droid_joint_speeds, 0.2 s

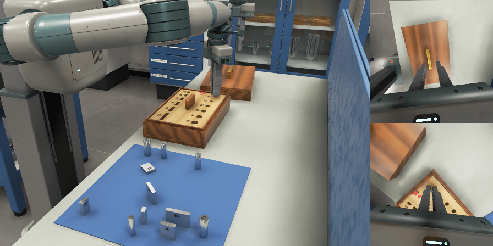R joints 100 0 -95 91 -80 84 52, 529 130 72, 0 0 -100, 62 -78 0, 9. L joints 112 65 -97 109 -77 99 -39, 531 403 164, 0 0 -100, 99 11 0, 32. Torso joints 637. Base. Camera 788 -891 484, -30 84 -45, 94 34 0

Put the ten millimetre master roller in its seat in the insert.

[0.00, 0.00, 0.00, 0.00, 0.00, 0.00, 0.00, 0.81, 0.00, 0.00, 0.00, 0.00, 0.00, 0.00, 0.00, 0.75, 0.000, 0.000, 0.000, 0.00]
